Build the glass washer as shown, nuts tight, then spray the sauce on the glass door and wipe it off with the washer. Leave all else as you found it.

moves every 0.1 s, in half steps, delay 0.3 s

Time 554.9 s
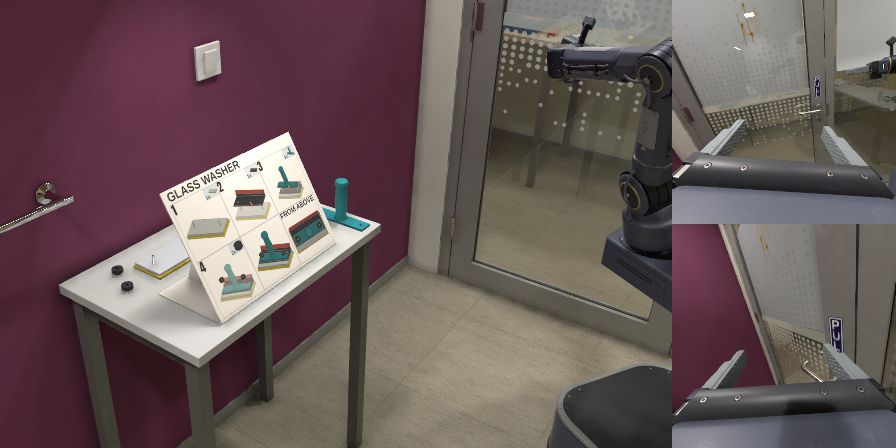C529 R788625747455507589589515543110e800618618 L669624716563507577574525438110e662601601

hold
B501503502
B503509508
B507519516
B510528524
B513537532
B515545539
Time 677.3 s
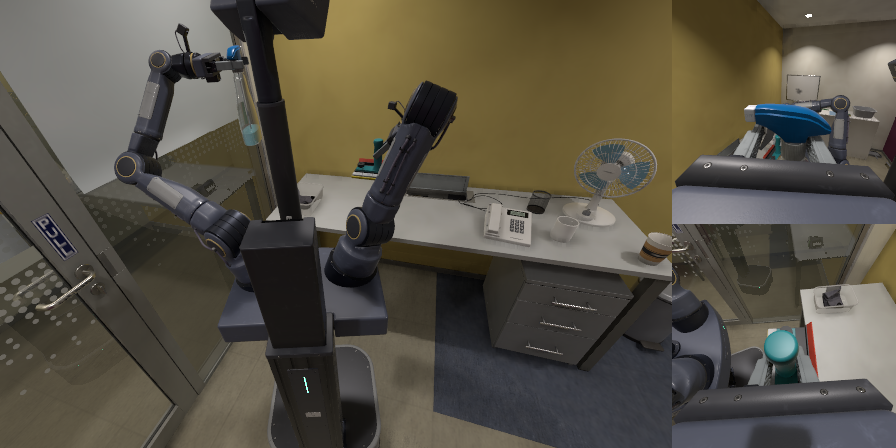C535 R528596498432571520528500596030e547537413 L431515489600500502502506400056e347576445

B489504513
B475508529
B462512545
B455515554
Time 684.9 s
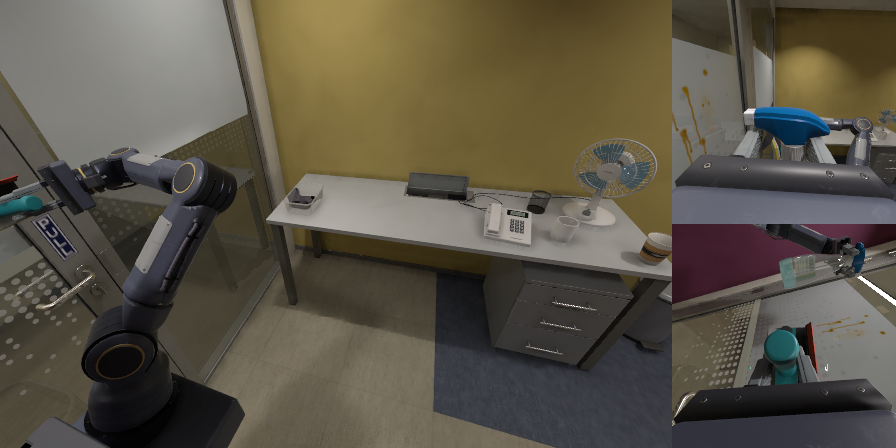C535 R325565374430507429485401506030e432557374 L296505304528501596596506472056e302562199

hold
hold
hold
R504496498
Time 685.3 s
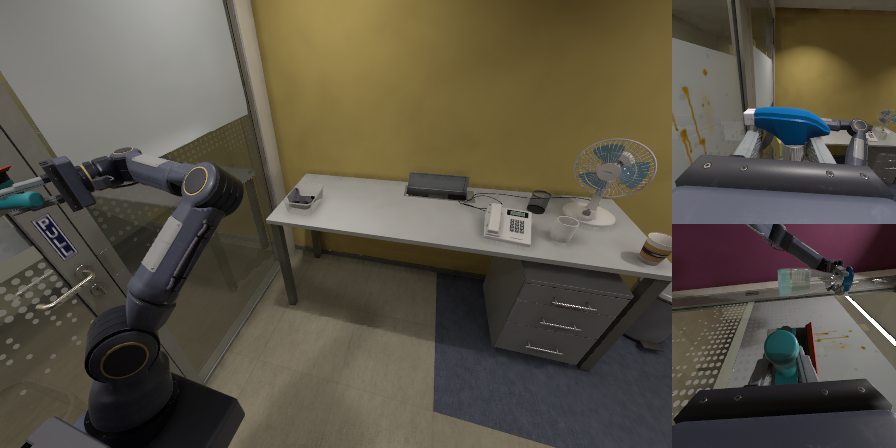C535 R326562374434500425500400501030e433562379 L296505304528501596596506472056e302562199

hold
R504498498501500503500
hold
hold
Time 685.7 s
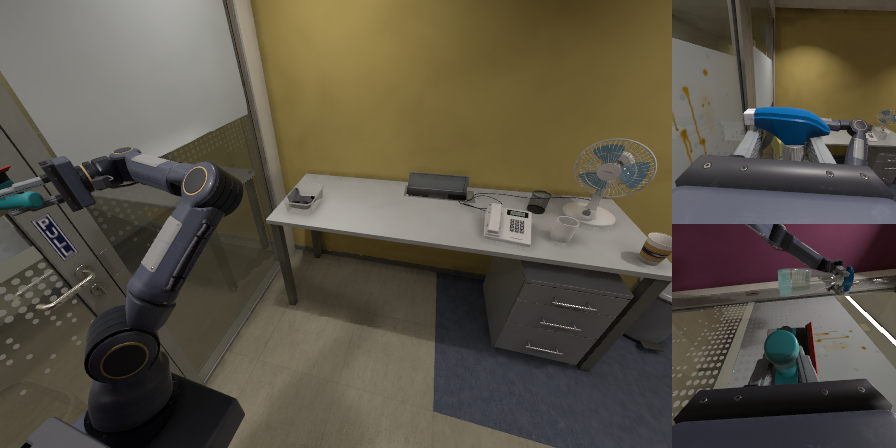C535 R326561374434500425499400501030e432562379 L296505304528501596596506472056e302562199

R501496498499500502500
hold
L503498495
hold
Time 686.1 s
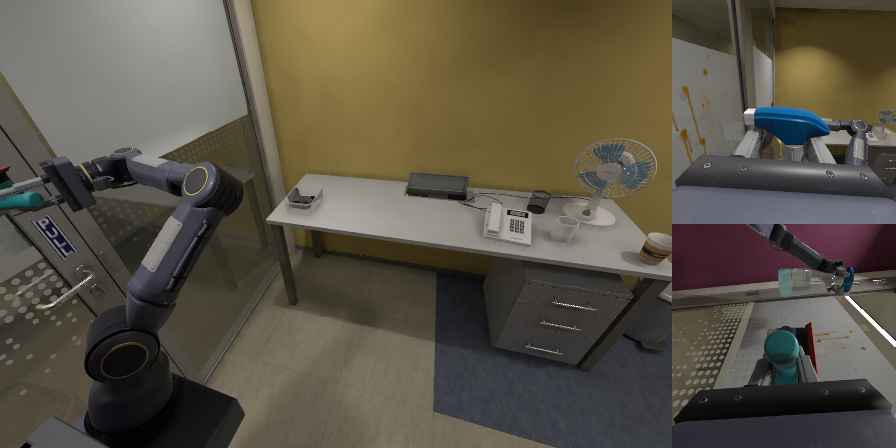C535 R326562374434500425500400501030e433562379 L296505304528501596596506472056e302562199

hold
hold
L506498513
L511498529500502500500
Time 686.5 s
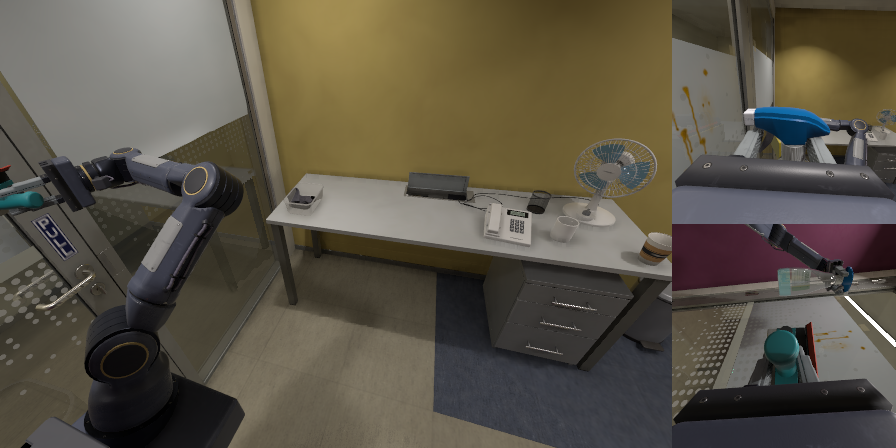C535 R326561374434499425500400501030e432562379 L296505303528501596596506472056e302562198

L519498548500504500500
L521498560500504500500
L523498568500506500500
L521498567500506500500e483490555
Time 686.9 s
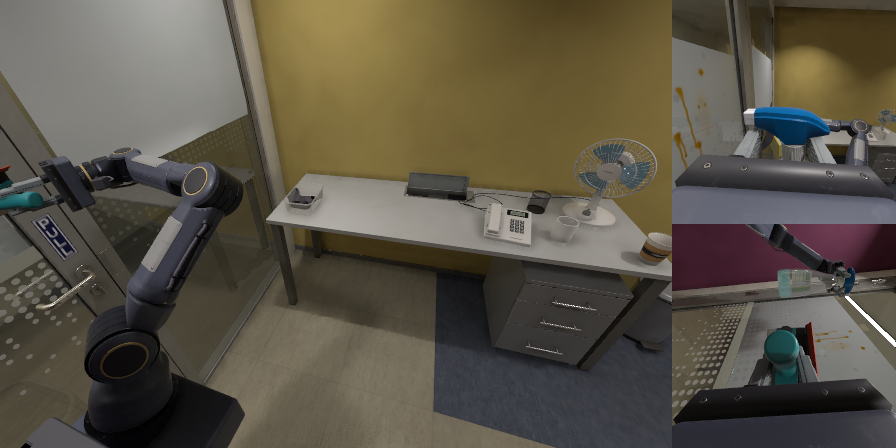C535 R326561374434499425500400501030e432562379 L297505308529501596595506471056e302561200

L522498566500504500500e483492557
L522498563500504500500
L519498552
L513498537500502500500
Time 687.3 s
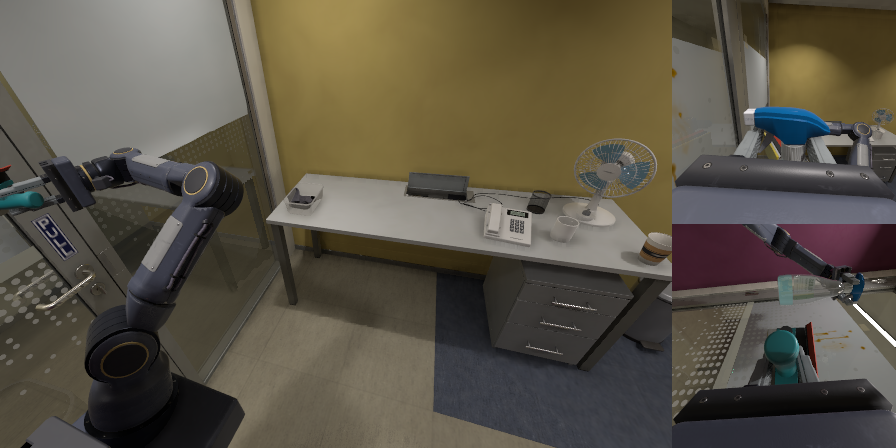C535 R326561374434499425500400501030e432562379 L301506323533501594594506467056e299558211

L509498517
hold
hold
L502496497500500500490
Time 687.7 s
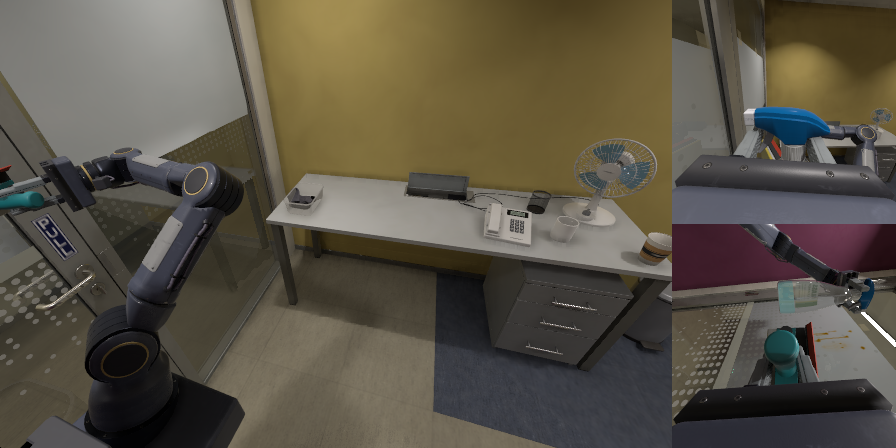C535 R326562374434499425500400501030e433562379 L304506334536502593593506464056e297557221

L502498497500500500490
L502498497500500500490
hold
L503498495500500500490
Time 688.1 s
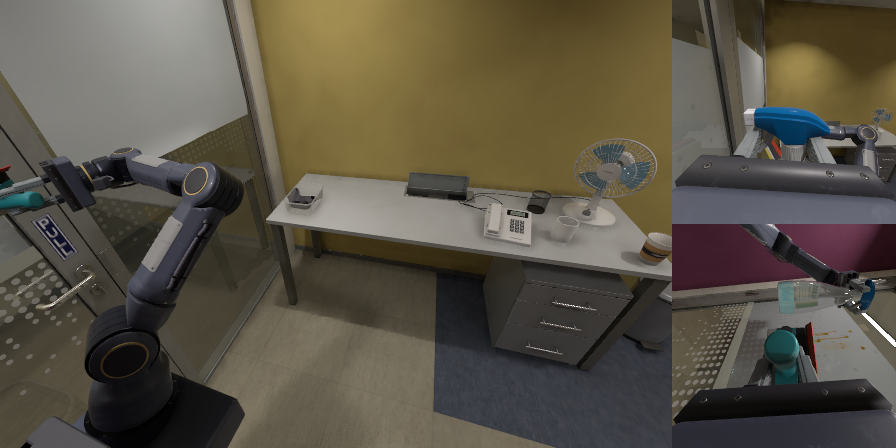C535 R326562374434499425500400501030e433562379 L304505334535502593593506464056e297556222

L502498497500500500490
L502498497502500501490
hold
L503498495500500500490
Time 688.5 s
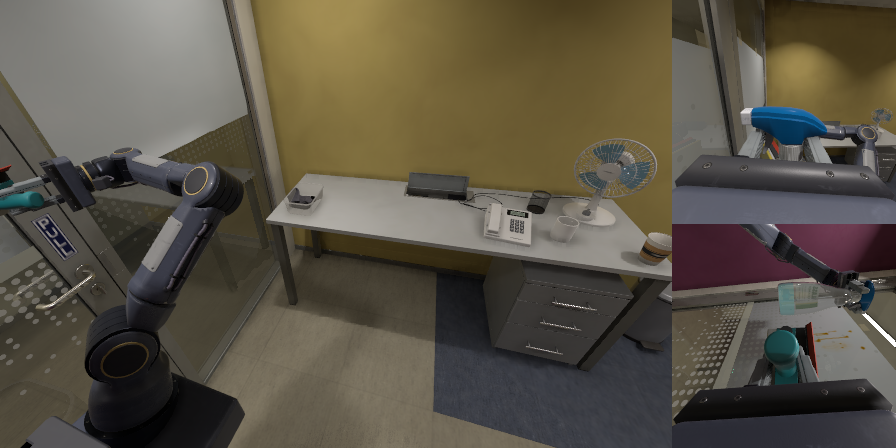C535 R326562374434499425500400501030e433562379 L304506334535502594593506465049e297556222

L503498495500500500490
L502498497500500500490
hold
hold
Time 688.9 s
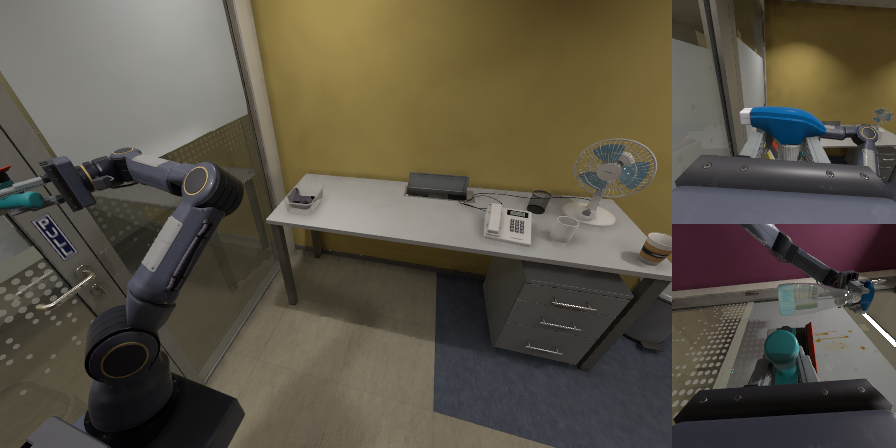C535 R326562374434499425500400501030e433562379 L304505334535502594593506465046e297556222

hold
hold
hold
hold
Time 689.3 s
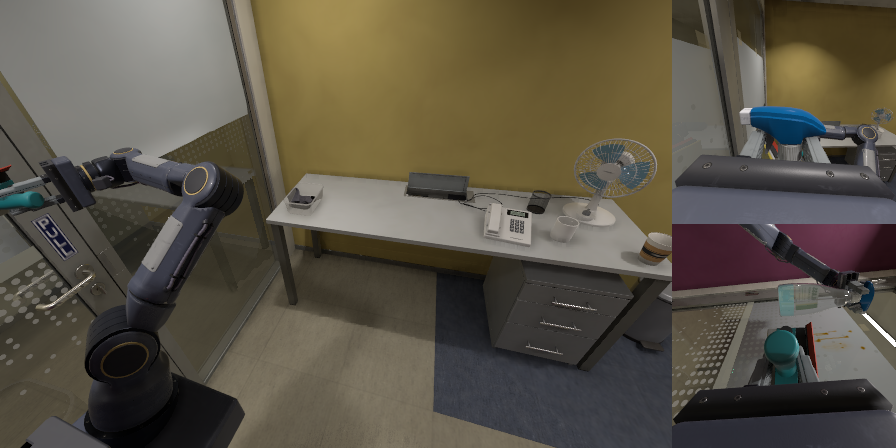C535 R326562374434499425500400501030e433562379 L304506334535502594593506465046e297556222

hold
L501496494
hold
hold
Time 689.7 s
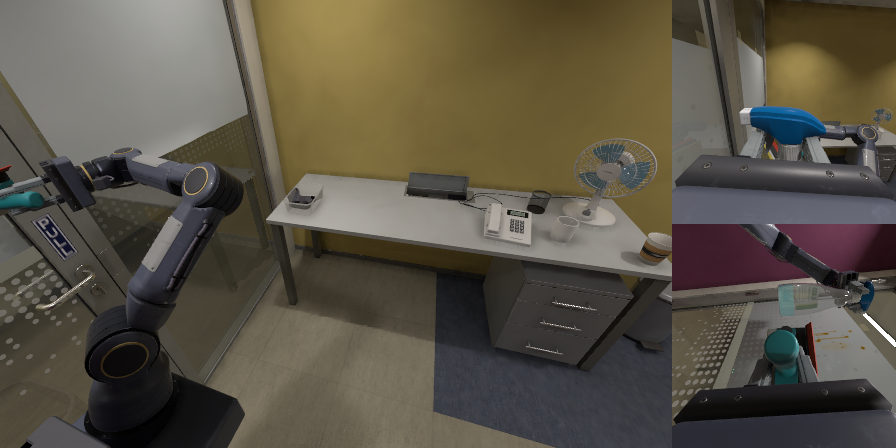C535 R326562374434499425500400501030e433562379 L304506334535502594593506465046e297556222

hold
L508486509500500500512
L514474520
L517468526
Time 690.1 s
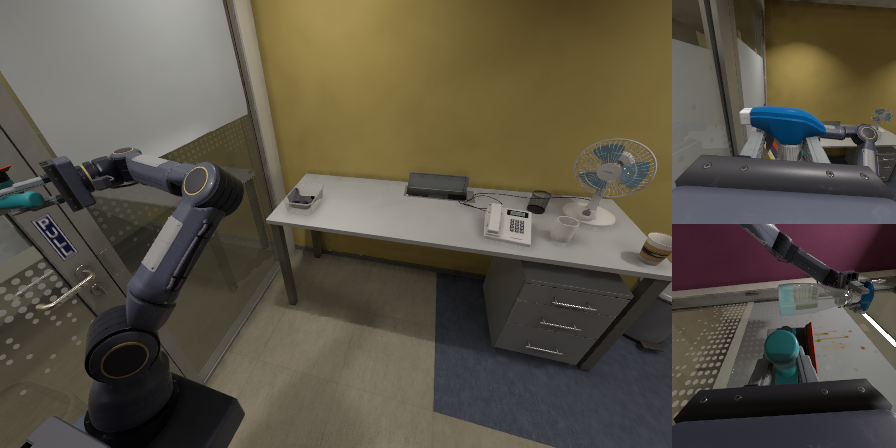C535 R326562374434499425500400501030e433562379 L304505333535502594593506465046e297556222

L517472523
L511482513
L503492502501500498500
hold
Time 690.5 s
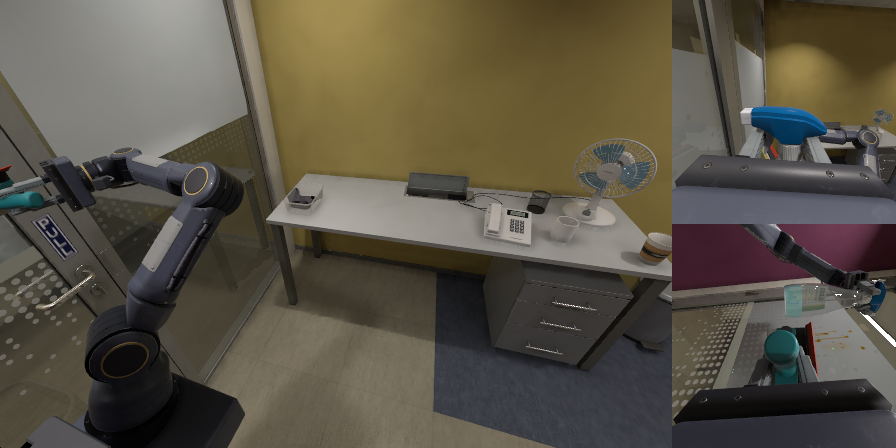C535 R326562374434499425500400501030e433562379 L306501338536502593593506464047e299554227

hold
L503498495
L503498495500500500477
hold
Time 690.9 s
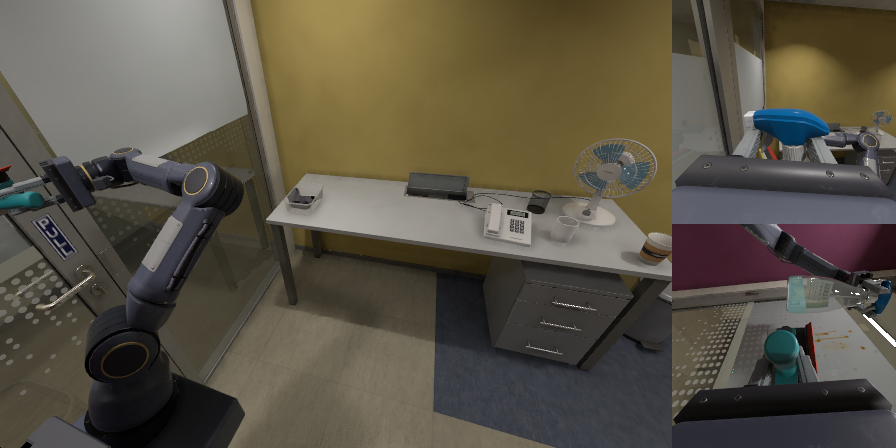C535 R326562374434499425500400501030e433562379 L307499340536502593593506464058e300553230

hold
hold
hold
hold
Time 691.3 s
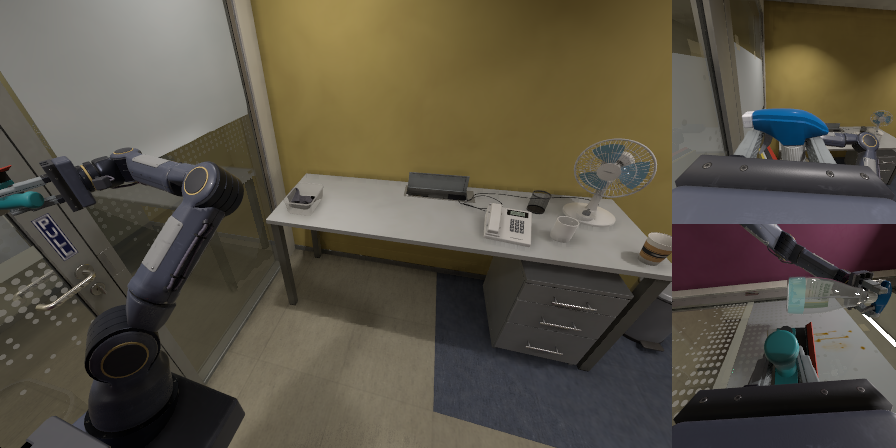C535 R326562374434499425500400501030e433562379 L307499340536502593593506464055e300553230

hold
hold
L498498480501498503510
L490496462502494504500
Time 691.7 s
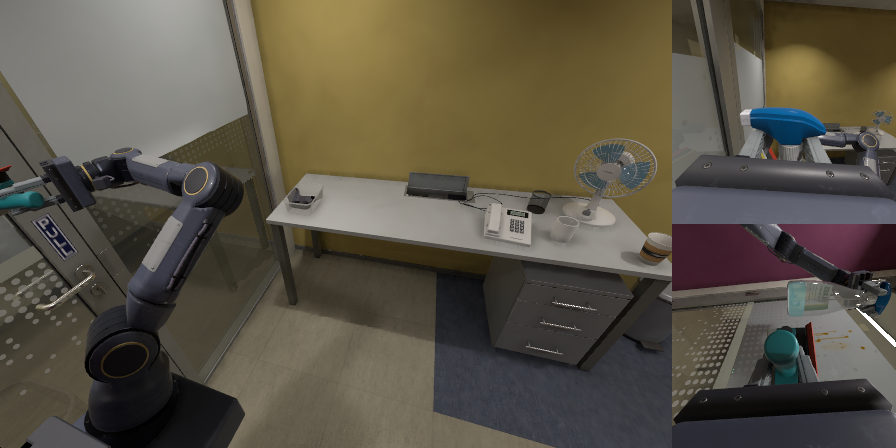C535 R326562374434499425500400501030e433562379 L307499340536502593593506464047e300553230

L482496439502492504500e503504446
L479496428503490506500e507506439
L481498436503492506500e510506446
L488498452501494505500e510504462
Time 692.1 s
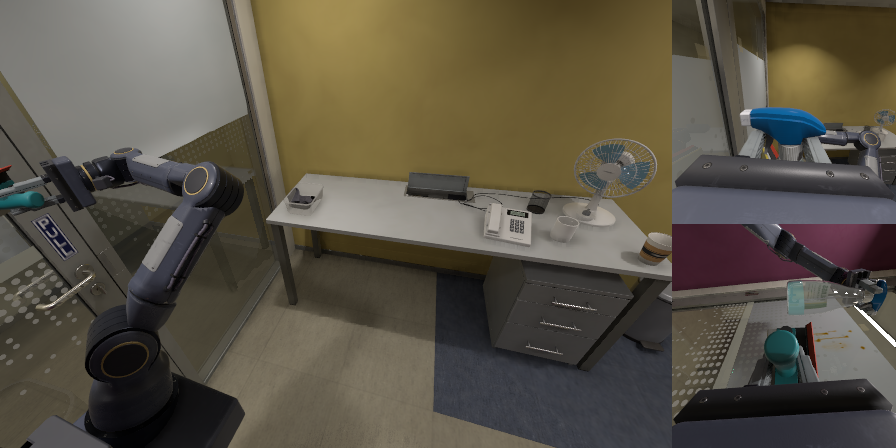C535 R326562375434499425500400501030e433562379 L306499336534502594594507466047e300553226

L496496475e505500482
Le501500494
hold
hold
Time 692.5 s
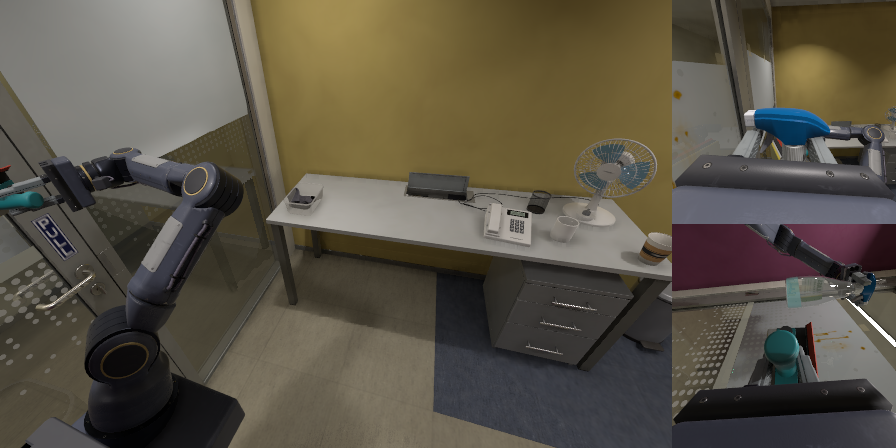C535 R326561374434499425500400501030e433562379 L302499323528501596595512472057e302554215

L504498498500500500477
hold
hold
hold
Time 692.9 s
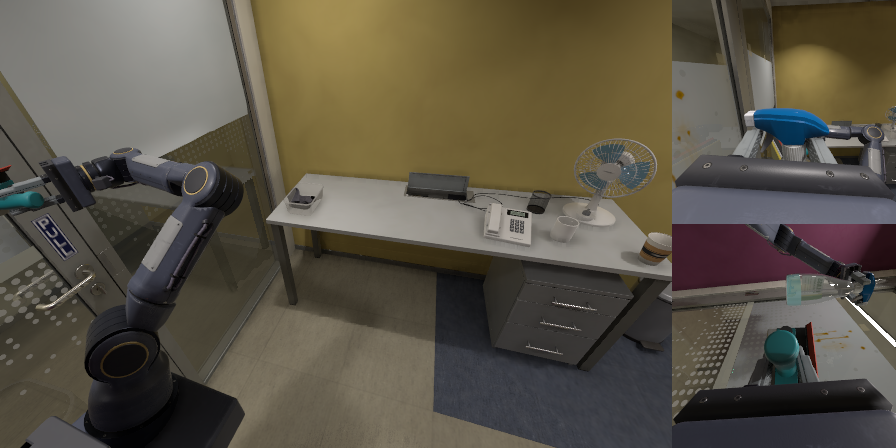C535 R326562374434499425500400501030e433562379 L301499323528501596595512472058e302554214

hold
hold
hold
hold
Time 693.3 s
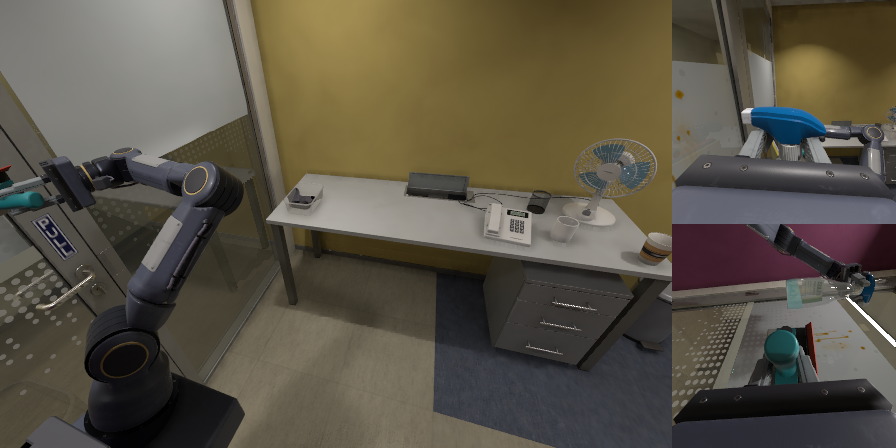C535 R326562374434499425500400501030e433562379 L302499323528501596595512472047e302554214

L501512494500498500510
L500526493500496500500
L498544492500492500500
L498554492500492500500e499522453
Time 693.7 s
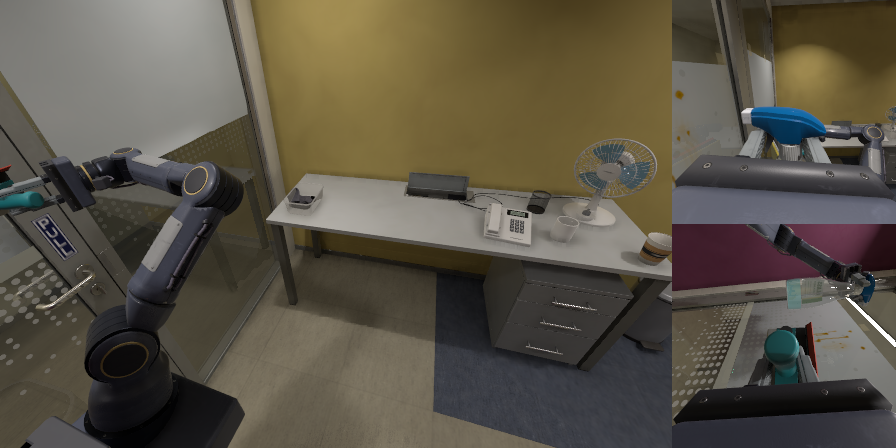C535 R326562374434499425500400501030e433562379 L302499323528501596595512472047e302554214

L499562490500492500500e499526453
L499560490501492498500e501524457
L500548493501492498500e503518467
L501534494e501510478
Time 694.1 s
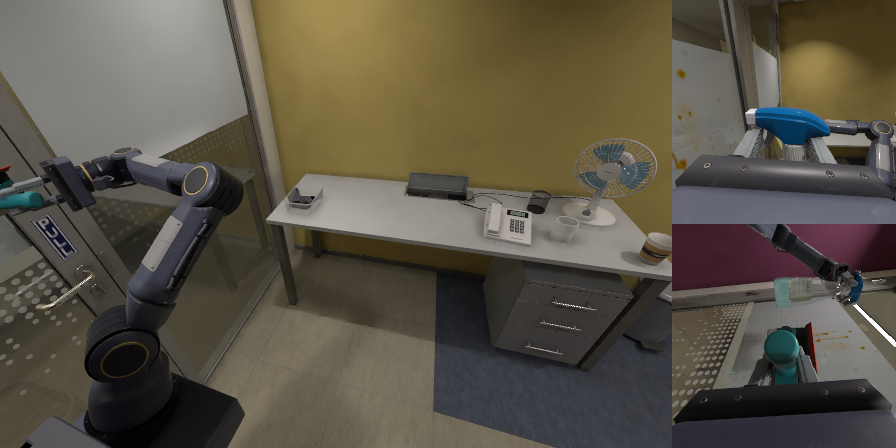C535 R326561374434499425500400501030e433562379 L301509322522501597597512478057e303556207

L502518497499498502500e501504489
hold
L504498498500500500500
L502496497500500500478
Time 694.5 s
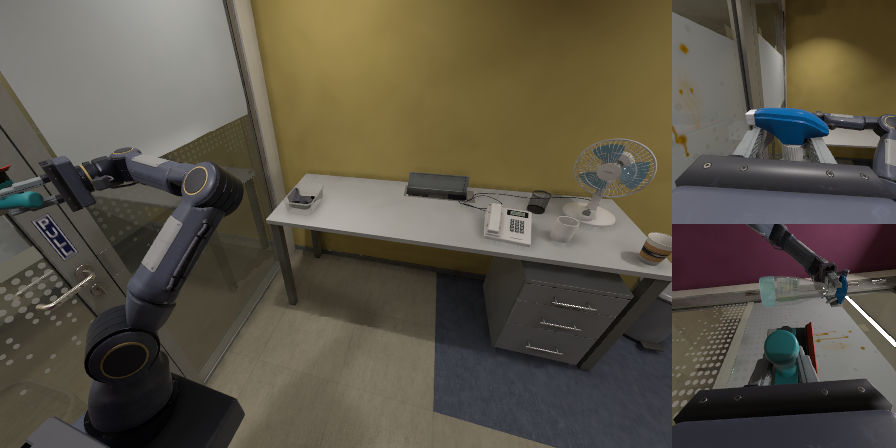C535 R326561374434499425500400501030e432562379 L300519321518501598598511482057e303560199

hold
hold
L504498498
hold
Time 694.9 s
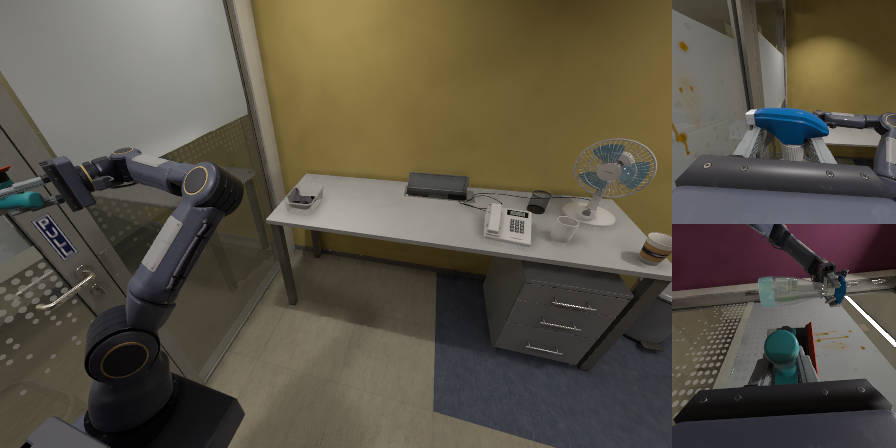C535 R326562374434499425500400501030e432562379 L300519321517501598598512483057e303561199

hold
hold
hold
L507498508501498498510
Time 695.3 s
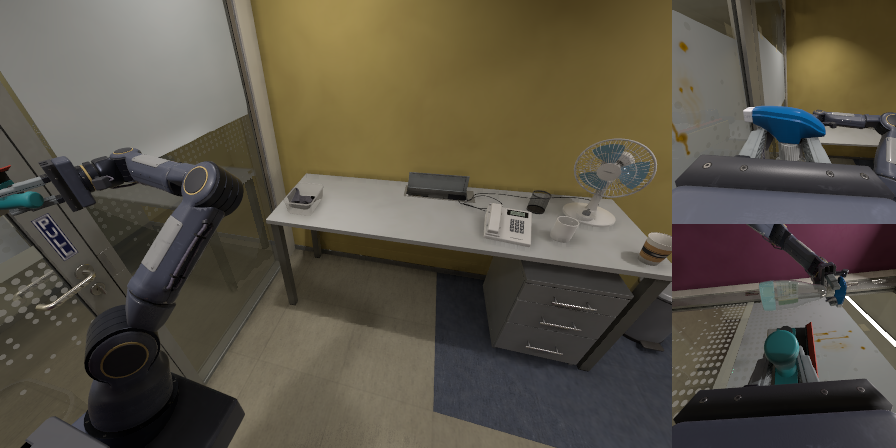C535 R326562374434499425500400501030e432562379 L300519321517501598598512483047e303561199

L511498525
L517498542500496500500
L519496552500494500500
L518496545500494500500
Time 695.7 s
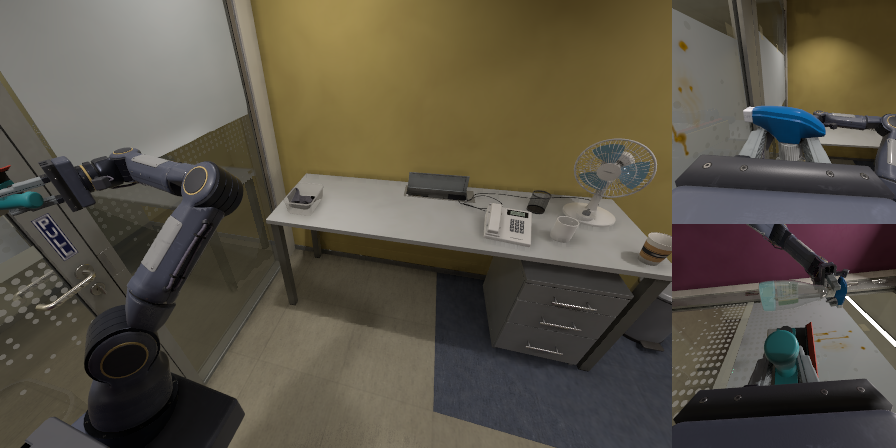C535 R326562374434499425500400501030e432562379 L300519322517501599598511483047e303560199

L513498533502496501500
L506498513
L503498502500498500500
hold
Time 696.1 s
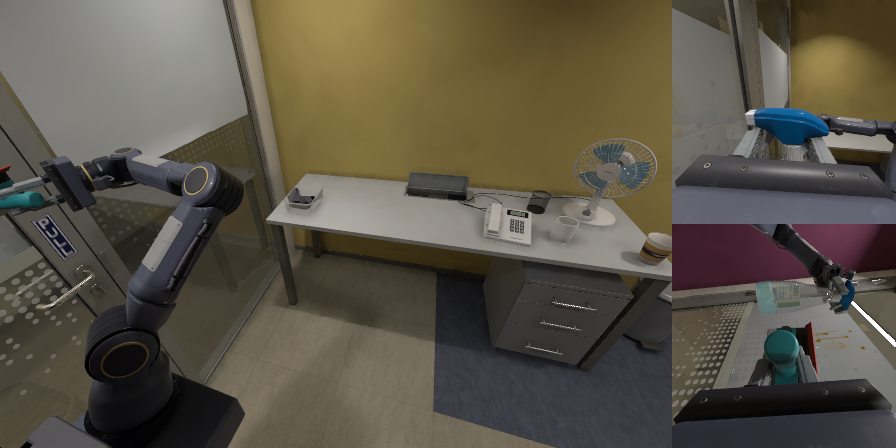C535 R326562374434499425500400501030e433562379 L304519333513501599598511487057e305555205

hold
hold
L502498497500500500478
hold
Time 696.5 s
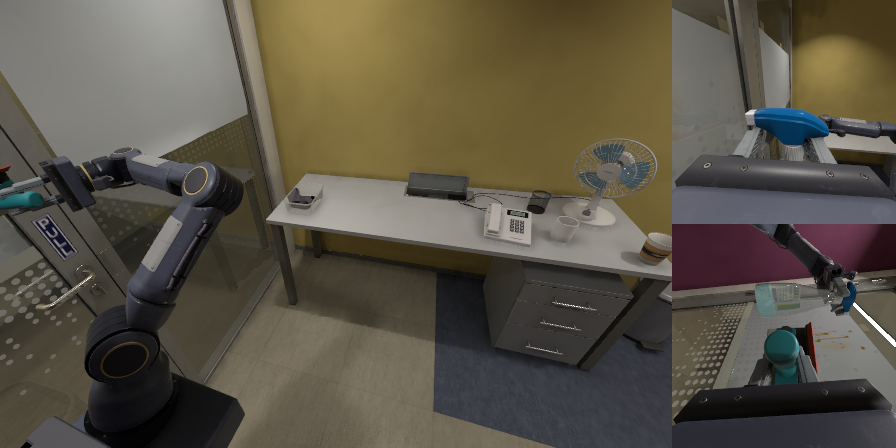C535 R326561374434499425500400501030e432562379 L304519335512501599599512488057e306553207

hold
hold
hold
hold
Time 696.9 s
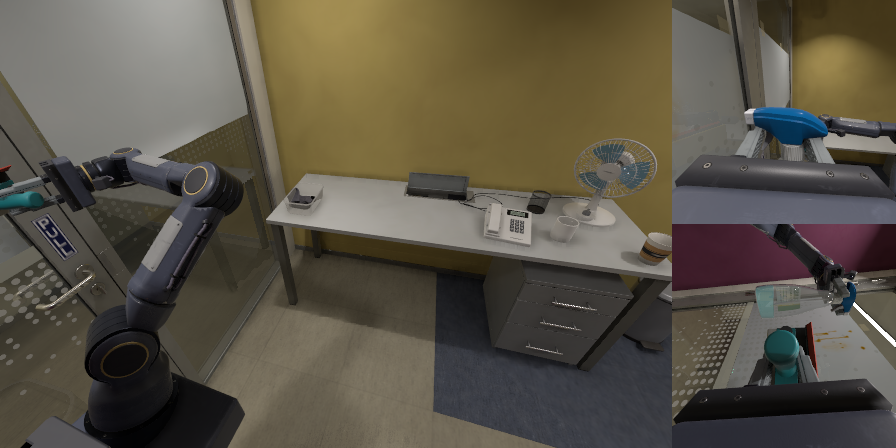C535 R326562374434499425500400501030e432562379 L304519335512501599599511488049e306553207

hold
hold
L502510497500500500510
L502526497
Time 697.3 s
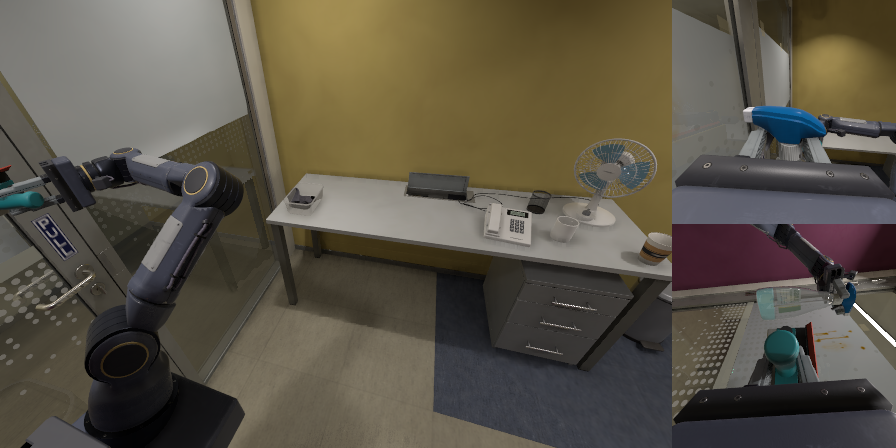C535 R326562374434499425500400501030e432562379 L304519335512501599599511488047e306553207

L501544494500498500500
L500554493500496500500e491520479
L501560494500496500500
L500560496
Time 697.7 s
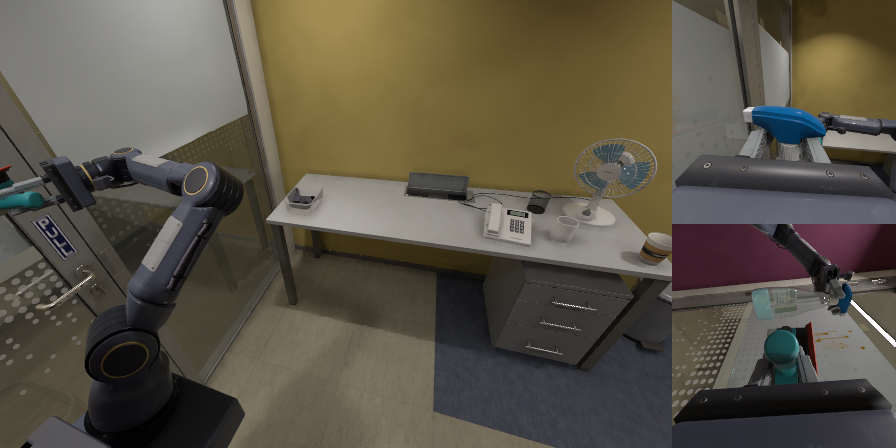C535 R326562374434499425500400501030e432562379 L304523335512501599599511488047e306554206

L503548495500498500500
L503534495500498500500
L502516497
L502504497
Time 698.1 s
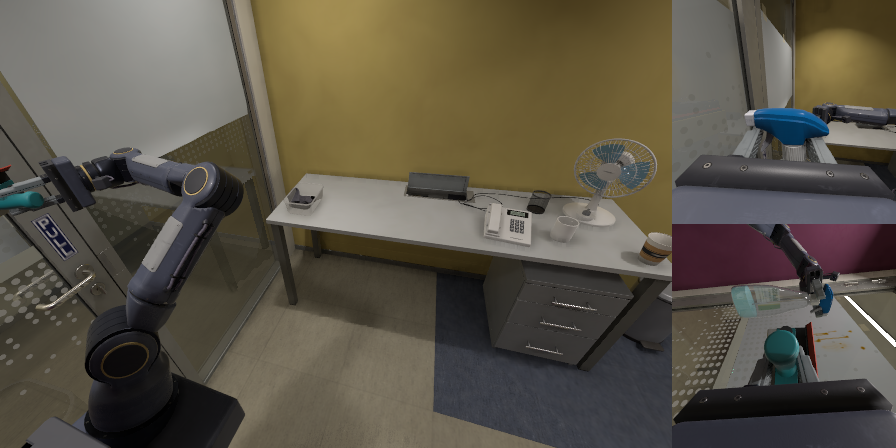C535 R326562374434499425500400501030e432562379 L304536334510501600599512490057e304558202

hold
L504498498500500500478
hold
hold
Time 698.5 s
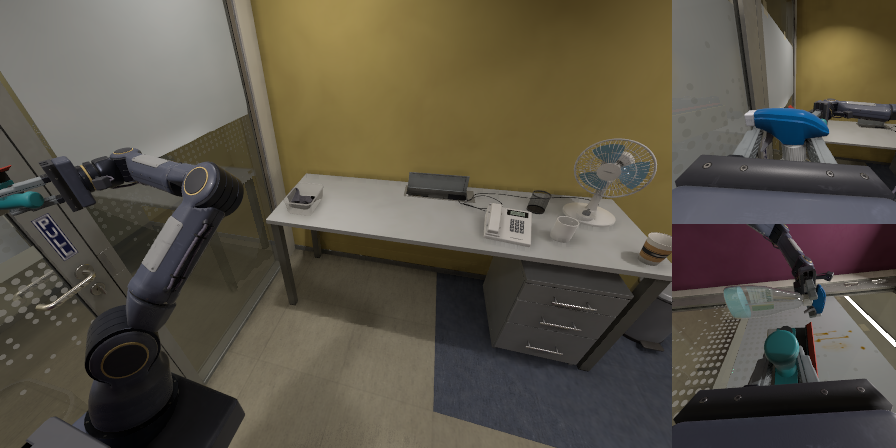C535 R326562374434499425500400501030e432562379 L304539334509501600599511491057e304559200

hold
hold
hold
hold
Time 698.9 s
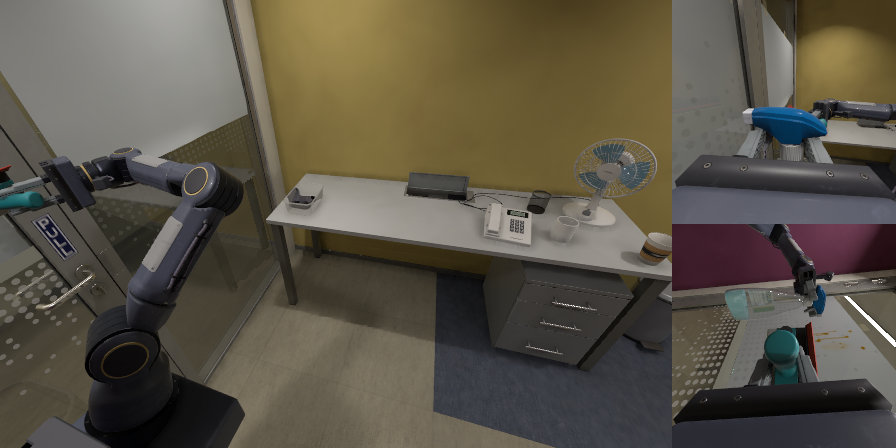C535 R326562374434499425500400501030e432562379 L304539334509501600599511491048e304559200

hold
L498498483500502500510
L495498469500504500500
L489498450500506500500
